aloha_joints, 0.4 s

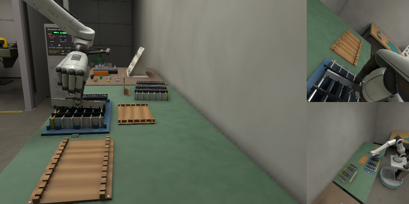R joints -23 22 104 -61 105 105, 500 60 105, -11 -6 -99, -27 -96 8, 0, tips 21 57 176, 24 76 178, 9 64 89, -14 60 80, -31 60 72. Torso joints 524. Base. Camera 482 -863 344, 33 91 -26, 94 -34 2
[-0.408, 0.388, 1.816, -1.072, 1.829, 1.825, 0.00, 0.021, 0.057, 0.176, 0.024, 0.076, 0.178, 0.009, 0.064, 0.089, -0.014, 0.060, 0.080, -0.031, 0.060, 0.072, 0.524, 0.000, 0.000, 0.000]

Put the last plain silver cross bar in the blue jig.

[-0.404, 0.389, 1.821, -1.060, 1.812, 1.830, 0.00, 0.023, 0.071, 0.171, 0.026, 0.062, 0.172, 0.009, 0.064, 0.089, -0.014, 0.060, 0.080, -0.031, 0.060, 0.072, 0.524, 0.000, 0.000, 0.000]
